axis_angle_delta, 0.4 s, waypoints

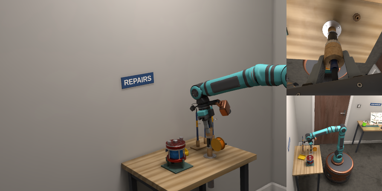R 564 134 157, -19 -12 -97, 52 -85 0, 38. Base. Camera -817 1088 722, 90 -37 -20, -40 -92 -8

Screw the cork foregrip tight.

position: 0.1 0.0 0.0; rotation: -0.72 -0.58 -0.39 0.3; gripper: 4.8
base: 0.0 0.1 0.0
